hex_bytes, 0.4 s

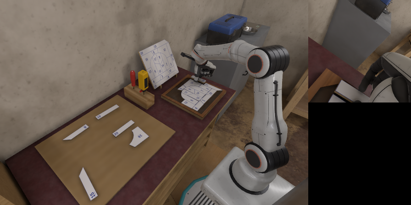R 317 707 1015, -3 100 1, 64 1 77, 11, tips 24 43 155, 25 87 156, 9 64 89, -15 60 80, -31 60 72. Base. Camera 744, 1 67 74, 100 -1 0

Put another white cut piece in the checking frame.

7FD7F783786481383BFFF800800800800800800800800800800800800800800800800800800
